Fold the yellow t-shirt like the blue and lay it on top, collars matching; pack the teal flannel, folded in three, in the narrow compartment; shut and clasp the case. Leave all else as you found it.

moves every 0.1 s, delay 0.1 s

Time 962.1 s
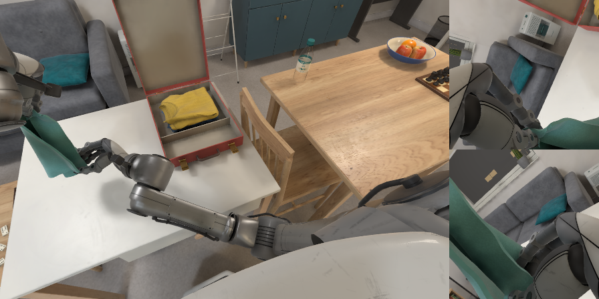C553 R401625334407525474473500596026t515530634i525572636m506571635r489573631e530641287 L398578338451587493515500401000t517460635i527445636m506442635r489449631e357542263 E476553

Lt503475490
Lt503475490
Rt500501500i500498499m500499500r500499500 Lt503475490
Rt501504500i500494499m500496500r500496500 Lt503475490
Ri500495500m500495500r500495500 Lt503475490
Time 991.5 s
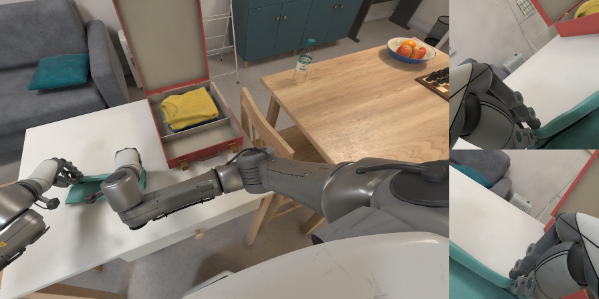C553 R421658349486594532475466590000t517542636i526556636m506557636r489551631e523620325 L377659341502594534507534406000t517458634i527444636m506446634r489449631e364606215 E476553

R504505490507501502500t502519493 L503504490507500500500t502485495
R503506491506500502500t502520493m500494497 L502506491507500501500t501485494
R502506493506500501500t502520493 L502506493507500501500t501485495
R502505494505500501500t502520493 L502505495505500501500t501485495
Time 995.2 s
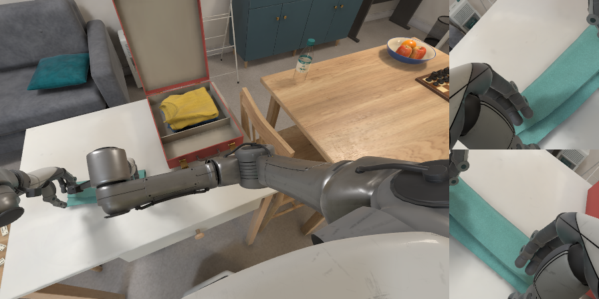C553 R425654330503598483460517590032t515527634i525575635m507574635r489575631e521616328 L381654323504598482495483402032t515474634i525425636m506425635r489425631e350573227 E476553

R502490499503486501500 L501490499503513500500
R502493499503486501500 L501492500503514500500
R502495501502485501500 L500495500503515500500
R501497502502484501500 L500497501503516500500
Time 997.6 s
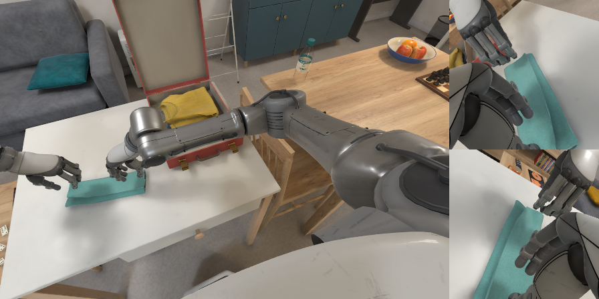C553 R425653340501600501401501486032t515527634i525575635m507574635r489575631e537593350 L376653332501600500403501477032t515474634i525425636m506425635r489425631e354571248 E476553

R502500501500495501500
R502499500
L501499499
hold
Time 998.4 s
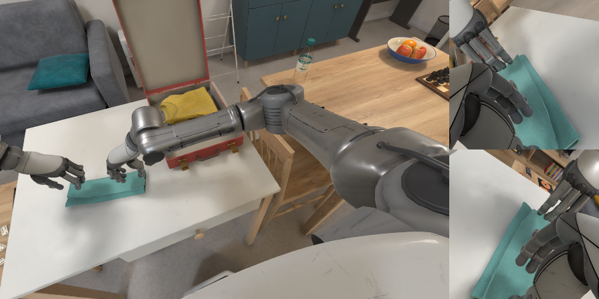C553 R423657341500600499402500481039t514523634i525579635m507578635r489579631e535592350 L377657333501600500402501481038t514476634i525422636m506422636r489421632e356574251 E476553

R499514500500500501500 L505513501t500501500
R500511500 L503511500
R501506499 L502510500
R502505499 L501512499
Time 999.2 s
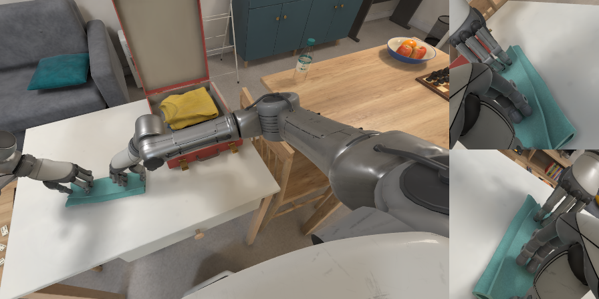C553 R423663342499600499402499481040t514523634i525579635m507578635r489579631e534595349 L378665334502600501402502481039t514477634i525421635m506422635r489420631e358580254 E476553

R501501500
R500502500
R501503500 L501502499
R501503500 L501501499
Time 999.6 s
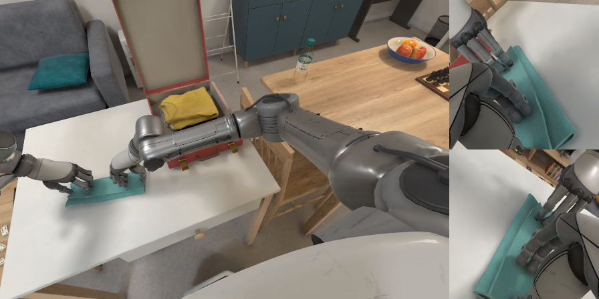C553 R423664342499600499402499481040t514523634i525579635m507578635r489579631e534596348 L378665334502600501402502481039t514477634i525421635m506422635r489420631e358580254 E476553

R501503500 Lm500498501r500501500
hold
Rm500501501
R501501499 Li501500500
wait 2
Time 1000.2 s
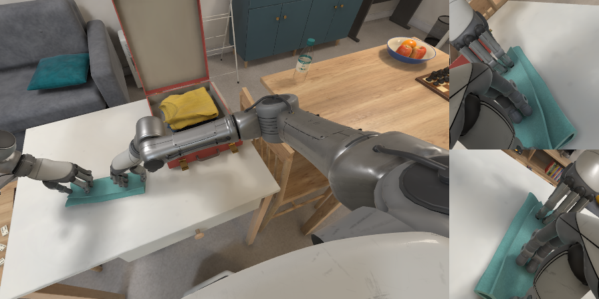C553 R422665342499600500402499481039t514523634i525578636m507578635r489579631e533596348 L378665334502600501402502481039t514477634i525421635m506422635r489421631e358580253 E476553

Ri500500501 Lr500499500
Rt500502500i500499500m500499500r500499500 Lt500499500i500502500m500501500r500502500
R500502499t501505500i500496500m500495500r500495500 L502502500t501495500i500505500m500505500r500505500
R498502499i500494500 L504502500
R498501499t501505500i500495500m500495500r500495500 L504501500i500505500m500505500r500505500
R498501499t501505500i500495500m500495500r500495500 L504501500t501496500i500506500m500505500r500505500
R498502499i500494500m500495500 L505502500t501496500m500505500r500505500
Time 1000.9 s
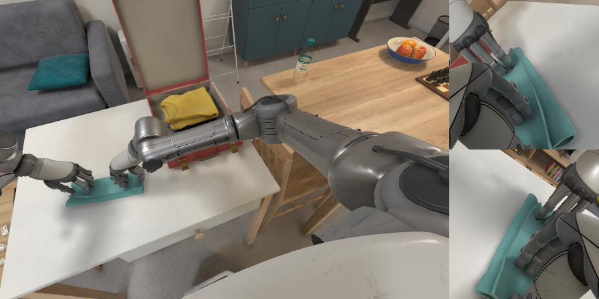C553 R421665342499600500402499481031t515527634i525574636m507573635r489574631e532596348 L379665335502600501402502481032t515474634i525425636m507426635r489427631e358580254 E476553

R497502499t501505500i500494500m500495500r500495500 L505502500t501495500i500506500m500505500r500506500
R498502499t501505500i500494500m500495500r500495500 L505502500t501495500i500506500m500505500r500506500
R498502499t501505500i500493500m500495500r500495500 L504502500t501494500i500506500m500505500r500506500
R498502499t501506500i500493500m500495500r500495500 L505502500t501494500i500507500m500505500r500506500
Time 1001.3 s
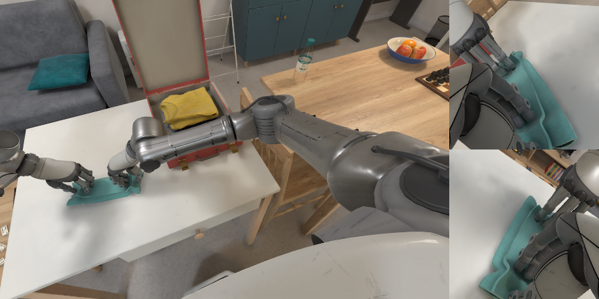C553 R420665342499600500402499481021t515530635i525567636m507567635r489568631e531596348 L381665335502600501402502481023t515471635i525432636m507432635r489434632e359580254 E476553

R498502499t501507500i500493500m500495500r500495500 L505502500t501493500i500507500m500505500r500506500
R498502499t501507499i499492499m500495500r500495500 L505502500t500498499i500508499m500505500r500506499
R498503499t501509499i499492499m500495500r500495500 L504502499i500508499m500505500r500507499
R498503498t501504499i500491499m500494500r500495500 L504502499i499508499m500506500r500506499
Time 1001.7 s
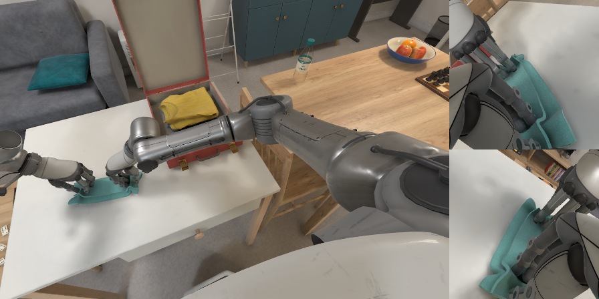C553 R418665342499600500402499481012t516533635i525561636m507562636r489562631e529596347 L382665335502600501402502481017t515471635i525438636m507437636r489440632e359580254 E476553

R498502498i500492499m500494500r500494500 L504502499i499508499m500506500r500506500
R499503499i499496499m500494500r500494500 Li499503499m500506500r500505500
R500503499m499493499r500494500 L502502499m500506499r500505500
Rt502511498i499496499m499498499r500495499 Li500500499m500507499
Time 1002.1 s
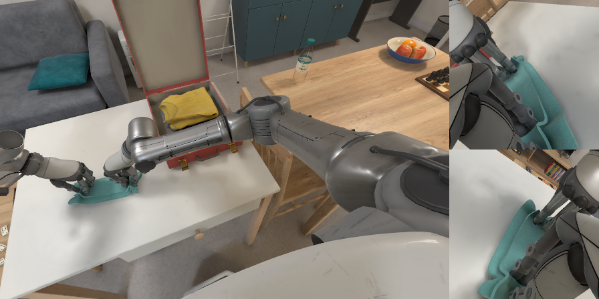C553 R417665341499600500402499481010t515530636i525554636m507557636r489555632e528596347 L383665335502600501402502481015t515474635i525443636m507443636r489446632e358580254 E476553

Rt502518496i499493498m499496498 Lt501490498i499505498m499503498
Rt503525493i498490496m500495496 Lt502483496i499509497m499504497
Rt503526492i497489495m500494496 Lt503477494i498512496m499506496
Rt503525492i497489496m500494497 Lt502477494
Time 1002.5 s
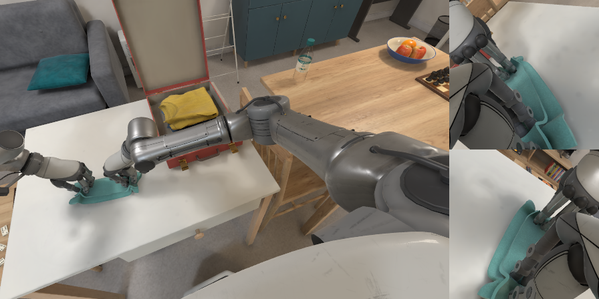C553 R417665341499600500402499481006t515532636i525552635m507555635r489552631e528596347 L383665335502600501402502481011t515472634i525445635m506444636r489448632e358580254 E476553

Rt503525492 Lt502479494
Rt503525492 Lt502479494i497510496
Rt503524493 L501502499t502479494i497511496m500506497
Rt503524493 Lt502479494
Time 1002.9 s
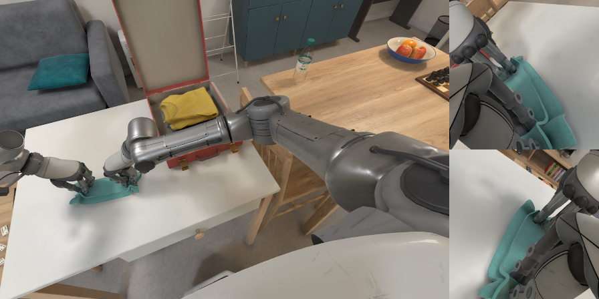C553 R417665341499600500402499481005t515533635i525553635m507555635r489552631e528596347 L383665335502600501402502481009t515470634i525445635m506444635r489448632e358580254 E476553

R502500499t503524493 L501500499t502479495m500507498
R502497499t503524492 L501497499t502479495i497511496
R501491499t503524492 L501491499t502479494m499507497
R502484500t503524492 L502484499t502478494i497512495m499508497
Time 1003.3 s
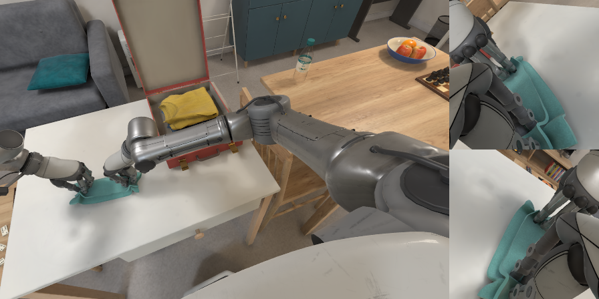C553 R418664341499600500402499481005t516534635i525554636m507555635r489551631e529596347 L383664335502600501402502481007t515468635i525446636m507444636r489448632e358579253 E476553

R503477500t503523492 L503476500t502478493i497512495m499509496
R504472501500500501500t503523492 L504472500t502478493
R506470504t503523492 L507471502t503478493
R509471506t503523493m499494497 L509471504499499500500t503477494
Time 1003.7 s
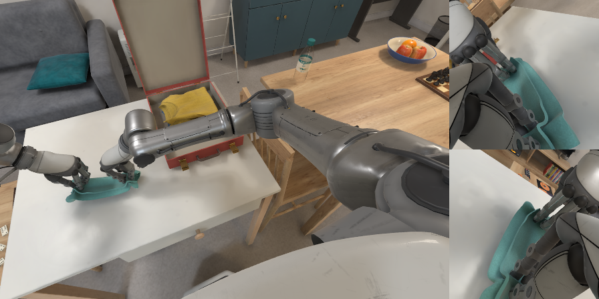C553 R418656341498600500402498481004t516534635i525554636m507555635r489551631e531593349 L384656335501600501402502481006t515468635i526447635m508445637r489448632e357576252 E476553

R513475509499499500500t503523493 L513473507t502478494e500488509
R517477511t503523493 L517477509500499500500t503477493e501489510
R520480513500498500500t503523492 L521480511500499500500t503477493m498510496e503492512
R523484514t503523492 L523484512500498500500t503477493e505497515
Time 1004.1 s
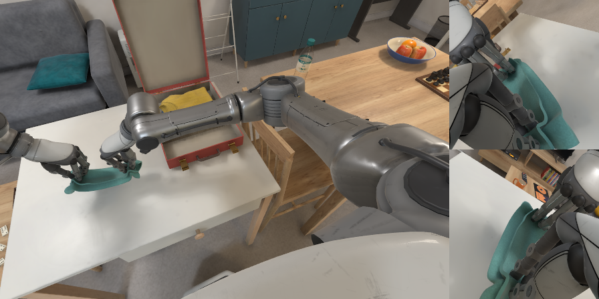C553 R424645346498600499402498480004t516534635i525554636m506555635r489551631e538585354 L390645338501600500402501480006t515468635i526447635m508444637r489448632e356569254 E476553

R524490515500498499500t503523492 L525489514500498499500t503477493e507499516
R525494516500498499500t503523492 L526494514500498499500t503477493
R526497517500497500500t503523493 L527497514500498500500t503477493m500509495
R526499517499497500500t503523493 L527499513500497500500t503477493
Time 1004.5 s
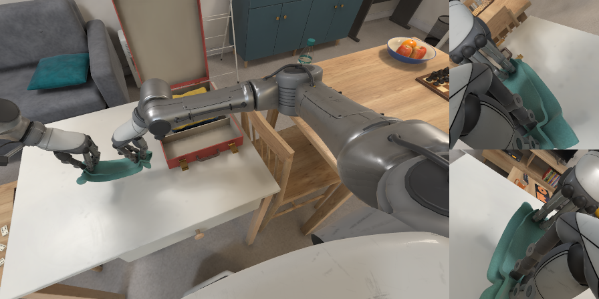C553 R433641352498600500403498477004t516535635i525554636m506555635r489551631e547580357 L399641344502600500403502477005t515468635i526447635m506445637r489449632e358569260 E476553

R526499517499497500500t503523492 L528499513501497500500t503477493
R526499517500498500500t503523492 L528498514501497500500t503477493
R526500516500498500500t503523492 L527499514t503477493
R526500516500497499500t503523493 L527499514500498500500t503477493
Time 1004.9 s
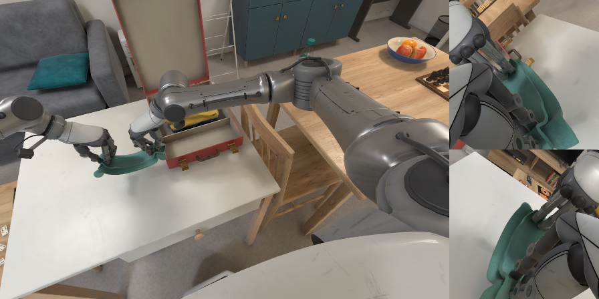C553 R443641359497600499404497474004t516535635i525554636m506556635r489551631e556577357 L410641350502600500404502473005t515468635i526447635m507445637r489449632e362571266 E476553

R526500517500497499500t503523493 L527499513500497500500t503477493e512501519
R526499517t503523493 L527499513501497500500t503477493
R526499516500498500500t503523492m500493497 L527499513501498500500t503477493
R526499516500497500500t503523492i497487495e515492500 L526500513501498500500t503477493
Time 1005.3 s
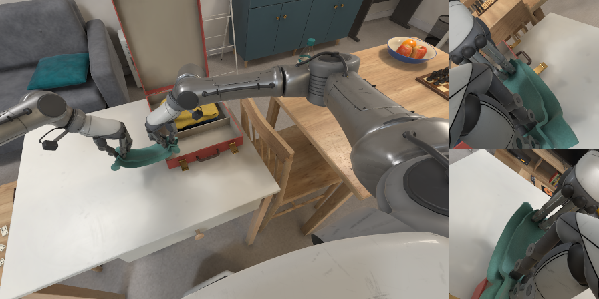C553 R454641366498600499404498471004t516535636i525554636m506556636r489551631e564575357 L421641356502600500405502470005t515468635i526447635m507445637r489449632e366571272 E476553

R525499516500497500500t503523492 L527499513500497500500t503477493
R525499516500498499500t503522493 L526498514500497500500t503477493
R525499516500498499500t503523492 L526499514501498500500t503477493
R526499516500498500500t503523492 L526500513501498500500t503477493
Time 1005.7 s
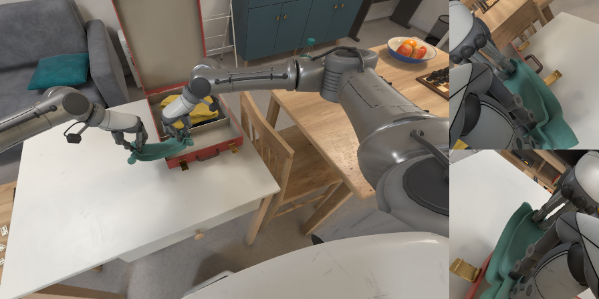C553 R464641373498600499405498467004t516535635i526553635m507556636r489551631e570572357 L432641362502600500406501467005t515468635i526447635m507445637r489449632e372573279 E476553

R525500516500498500500t503523492 L526500513t503477493e518501519
R525501516t503523492 L526499514t503477493
R524501516500499499500t503523492 L525500515501499500500t503477493
R525501517500499499500t503523492 L525502514t503477493
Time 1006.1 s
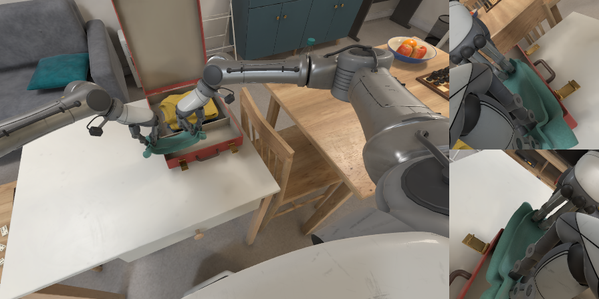C553 R473641379498600499406498465003t516535635i526553635m507556636r489551631e574571356 L441641367502600500406501466005t515468635i526447635m507445637r489449632e377572285 E476553

R525502516t503523492 L525502514501498500500t503477493
R525503514500499500500t503523492e507499498 L525502514t503477493
R525503513500498500500t503523492e506499498 L525503512t503477493
R525504512t503523492e505502498 L524504511500499500500t503477493
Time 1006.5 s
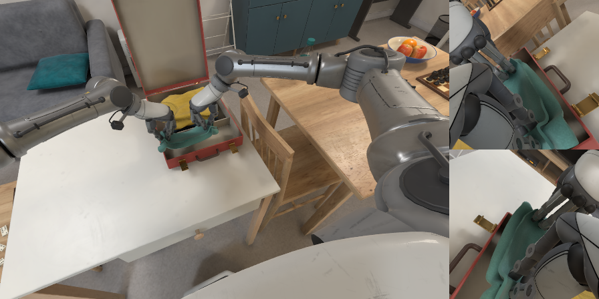C553 R483643386498600499407498464003t516535635i526553635m507556636r489551631e579571354 L451642374502600500407502464005t515468635i526447635m507445637r489449632e386574291 E476553

R520507509t503523492e503504498 L520506508t503477493
R516508506t503523492 L515507506501499500500t503477493
R510506503t503523492 L509506503t503477493
R505503501t503523492 L506504500t503477493
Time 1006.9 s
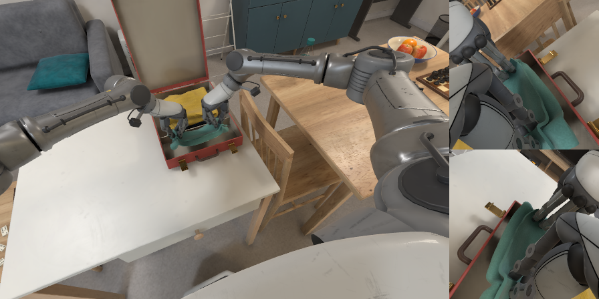C553 R493646391498600499407498463003t516535635i526553635m507556636r489551631e583572352 L460646378502600500407501463005t515468635i526447635m507445637r489449632e394577296 E476553

Rt503523492 L502501499t503477493
R500499499t503523492 Lt503477493
R500499498t503523492 Lt503477493
Rt503523492 Lt503477493
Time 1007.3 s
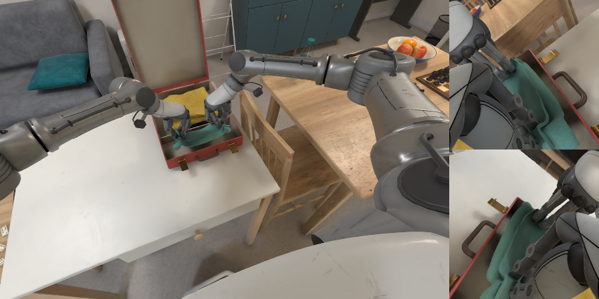C553 R494647391498600499407498463003t516535635i526553635m507556636r489551631e583572353 L461647379502600500407502463005t515468635i526447635m507445637r489449632e395577296 E476553

Rt503523492 Lt503477493
Rt503523492 Lt503477493
R499498498t503523492 L499499498t503477493
R498498498t503523492 L498499497t503477493
Rt503523492 Lt503477493
Rt503523492 Lt503477493
Rt503523492 Lt503477493
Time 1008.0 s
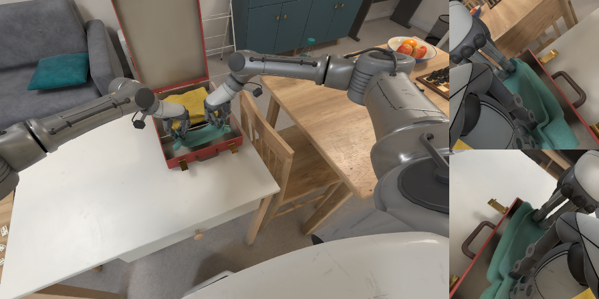C553 R493647391498600499407498463003t516535635i526553635m507556636r489551631e583572353 L461647378502600500407502463005t515468635i526447635m507445637r489449632e394577296 E476553

Rt503523492 Lt503477493
R499500498t503523492 Lt503477493
R499502498t503523492 L499502499t503477493
R500504498t503523492 L499504498t503477493
R500505499t503523492 L500505498t503477493
R500505499t503523492 L500505498t503477493
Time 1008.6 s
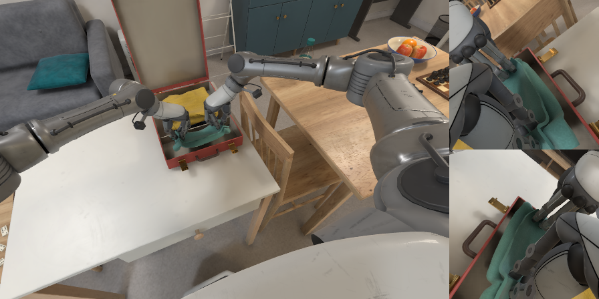C553 R493648391498600499407498463003t516535635i526553635m507556636r489551631e582573352 L461648378502600500407502463005t515468635i526447635m507445637r489449632e395578296 E476553

R500505498t503523492 L500505498t503477493
R500505498t503523492 L500505498t503477493
R499504498t503523492 L500505498t503477493
R499504498t503523492 L500505498t503477493
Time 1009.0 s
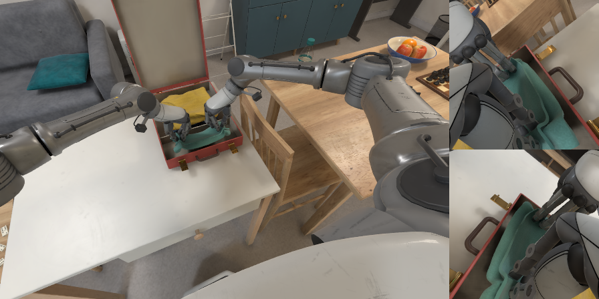C553 R493651391498600499407498463003t516535635i526553635m507556636r489551631e582575352 L461651378502600500407502463005t515468635i526447635m507445637r489449632e396580296 E476553

R499504498t503523492 L500505498t503477493
R500505498t503523492 L500505498t503477493
R500505498t503523492 L500504498t503477493
R500505498t503523492 L500504498t503477493
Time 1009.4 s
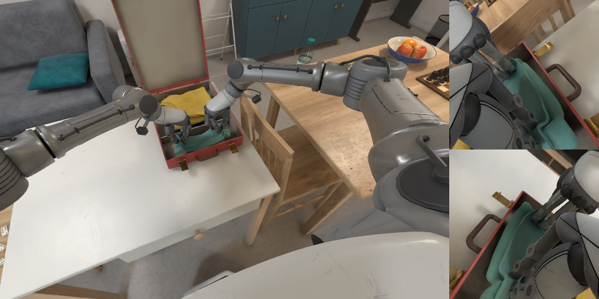C553 R493653391498600499407498463003t516535635i526553635m507556636r489551631e581576352 L461653378502600500407502463005t515468635i526447635m507445637r489449632e396581296 E476553

R500505499t503523492 L499505498t503477493
R500505499t503523492 L499505498t503477493
R500504499501499500500t503523492 L500505499t503477493
R500504498t503523492 L500505499t503477493
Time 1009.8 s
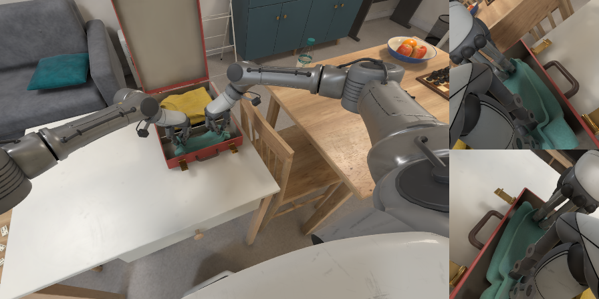C553 R493656391498600499407498463003t516535635i526553635m507556636r489551631e581577352 L461656378502600500407502463005t515468635i526447635m507445637r489449632e397582296 E476553

R500505498t503523492 L500505498t503477493e505501503
R499505498t503523492 L500504498t503477493
R499504499t503523492 L499504499t503477493
R499504499t503523492 L500505498t503477493
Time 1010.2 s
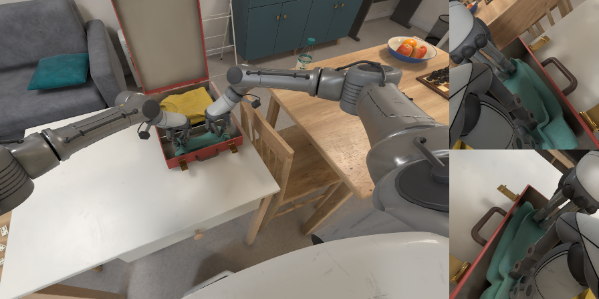C553 R493658391498600499407498462003t516535635i526553635m507556636r489551631e580579351 L461658378502600500407502463005t515468635i526447635m507445637r489449632e398583296 E476553

R500505498t503523492 L500505498t503477493
R500505498t503523492 L500505499t503477493
R500505499t503523492 L499505499t503477493
R499505499t503523492 L499505498t503477493
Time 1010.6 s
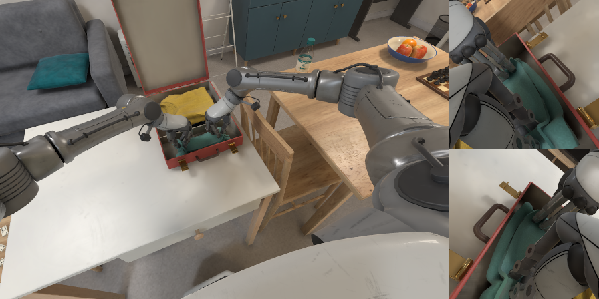C553 R493661391498600499407498462003t516535635i526553635m507556636r489551631e579580351 L461661378502600500407502463005t515468635i526447635m507445637r489449632e399584296 E476553

R499505499t503523492e494502501 L499505498t503477493
R500505498t503523492e495500501 L500505498t503477493
R500505499t503523492e494503501 L500505499t503477493
R500504499t503523492 L500505499t503477493
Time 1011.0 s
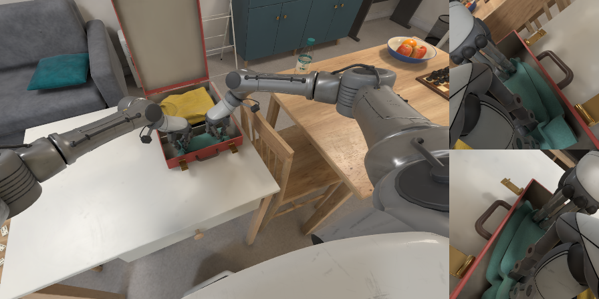C553 R493663391498600500407498462003t516535635i526553635m507556636r489551631e578580352 L461662379502600501407502463005t515468635i526447635m507446637r489449632e400585296 E476553

Rt503523492 Lt503477493
R499500500t503523493m499492497 L499500499t503477493
R500500499t503523493 Lt503477493
Rt503523492 Lt503477493
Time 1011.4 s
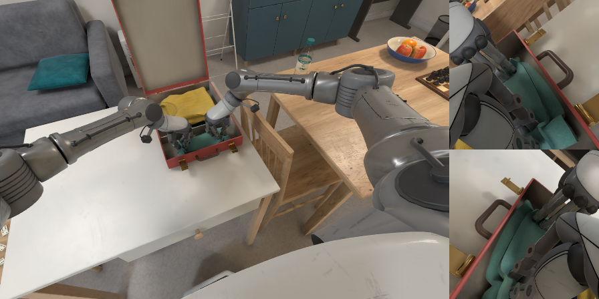C553 R493662391498600500407498462003t516535635i526553635m507556636r489551631e578580352 L461662379501600501407502463005t515468635i526447635m507446637r489449632e400585296 E476553

Rt503523492 Lt503477493
Rt503524492 Lt503477493
Rt503524492 L500501498t503477493
Rt503523492 Lt503477493r500499500
R502501499t502516495i498496498m499498498r500506501 L498501497t502484495i497504498m499502497r499494501
R503501500t500501498i500511501m500512499r500512501 L497501497t500497498i500489501m500487500r500486501
R504501500t498490499i499523501m500518500r500522501 L496501496t499508499i501477501m499479499r500476501
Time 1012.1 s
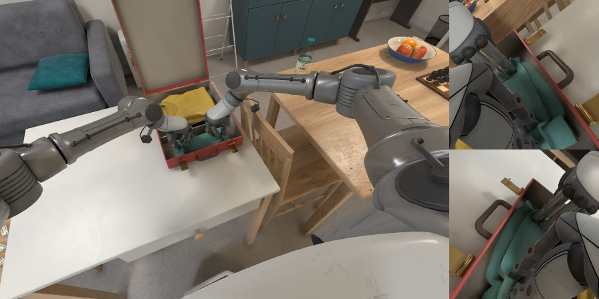C553 R493662391498600500407498462004t516535635i526554635m507557636r489554631e579580352 L461662378501600501407502463006t516467635i526445636m507444636r489446632e399585296 E476553

R504500500t498487499i500519499m500521500r500517500 L496501497t498511499i500478499
R503500500t498485500i498521498m500518500r500510499 L496500497t498512500i498480498m499483499r500491499
R503500500t498489500i498515498m499513499r500509500 L496499497t499509500i497487498m500487499r500493499
R503500500t499493499i498512498m500509499 L497499497i498491498m500490499
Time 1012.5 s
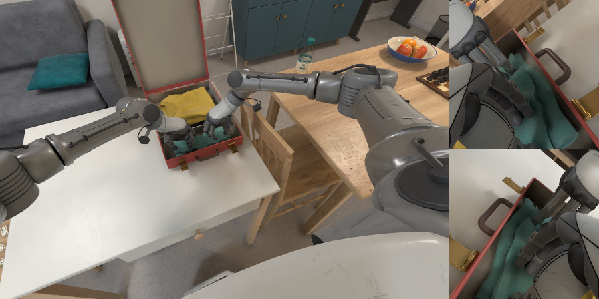C553 R495663392498600499407498462040t514522634i525578635m507579635r489573631e579580351 L459662378502600501407502463040t514477634i525420635m506422635r489425632e398585295 E476553

Rt500501500 L498499497t500501500i499496499
R502499499t501509500i501502501m500501501r500501500 L498499497t501492500i500499501m500499501r500500499
Rt502516499i501494502m500496501 L498499498t501484498i501505501m500504500r500501500
R501499499t500501500i501498502m500499501 L498499498t502480496i501510500m500506500
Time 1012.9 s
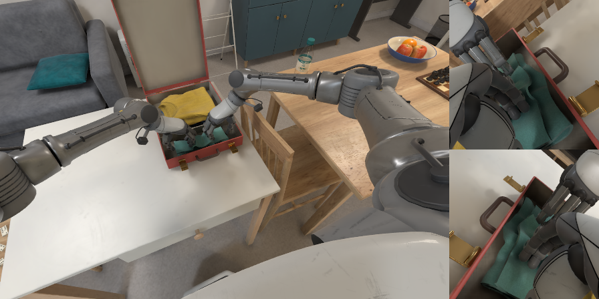C553 R496663392498600499407498462045t514524634i524586634m506585635r489579632e580580351 L458662377502600501407502463045t514476634i524415634m506416634r489421631e397585294 E476553

R501499499i501496501m500496500 Lt501485497m500506500
Rt499497500i501500500m501500500 Lt500491498i500506500m500504500r500501500
Rt500508499i500496500m500498500r500499500 L499499498t499499500m500503500r500503500
R500498499t501515497i499493499m500497499 L499498498t498503501r500504500
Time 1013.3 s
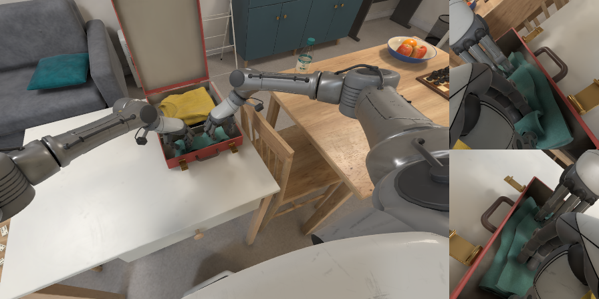C553 R496662392498600499407498462041t514525634i525582635m507582635r489579632e580580351 L458662377502600500407502463020t517459631i525424634m506422634r489422632e397585294 E476553

R500497499t501516496i499492498m500496499r500499500 Lt498505502i500500501r500504500
R500494499t500508498i499495499r500498500 L500495499t498505502i500498501m500500501
R499492498t499500500i500499500r500497500 L500492499
R499489498t498495502i500501501m500500501 L500488499t499503501i500499500m500501501r500502500
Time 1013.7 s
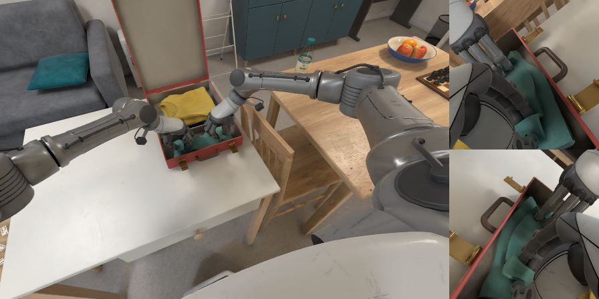C553 R497661392498600499407498462021t517540631i524575634m507578634r489577632e581579351 L458661377502600500407502463025t516465633i524424635m506423635r489426632e396585294 E476553

R499487499t498495502i500502501r500498500 L499486498
R500485499t499495502 L499485498t498510501m501500500r500496500
R500484499r500498500 L500484498t498511500i500498500m500497500r500493500
R500482499m500499500 L500482499m500497500
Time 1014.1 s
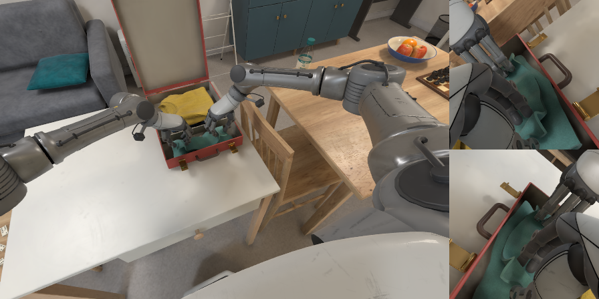C553 R497656392498600500407498462028t516534633i524577635m507578635r489575632e583577351 L458656377502600501407502463032t515471634i524423635m507424635r489425632e394582294 E476553

R499480499 L500480499
R499478499t499492500i501499500m500498500r500503500 L499478498t500501500
R500477498t498490500i501502500m500501500r500506500e501487503 L500477498e496486503
R499474498 L500475498
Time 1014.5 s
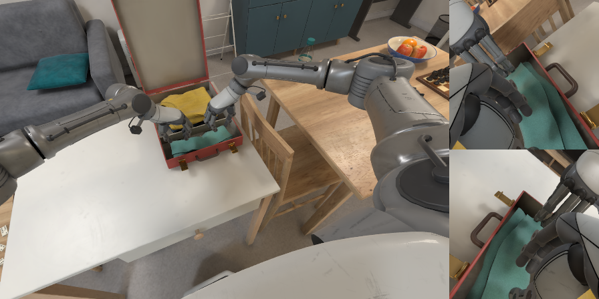C553 R496648392498600500407498462032t515529634i525577635m507577635r489575632e585572352 L458648377501600501407502463040t514478634i525421635m506421635r489421632e391577294 E476553

R499474499 L500474498
R500482499 L499482498
L500492499
hold
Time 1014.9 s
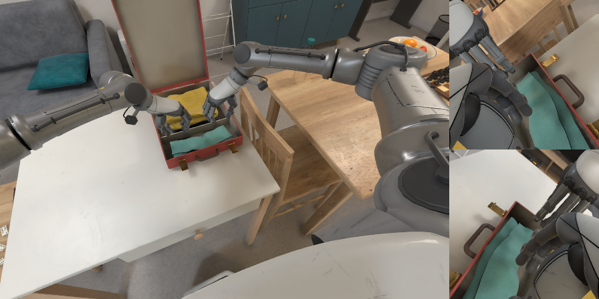C553 R497640392498600500407498462040t514523634i525579635m507578635r489579632e586568352 L458640377501600501407502463040t514477634i525421635m506421635r489421632e390573295 E476553

hold
E501499
E513485
E531464
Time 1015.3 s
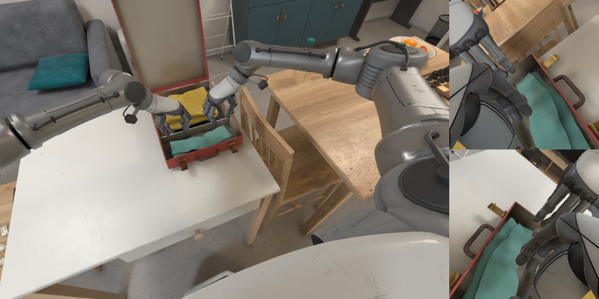C553 R497640392498600499407498462040t514523634i525579635m507578635r489579632e586568352 L458640377502600500407502463040t514477634i525421635m506421635r489421632e390573295 E476553

E546446
E545447
hold
hold
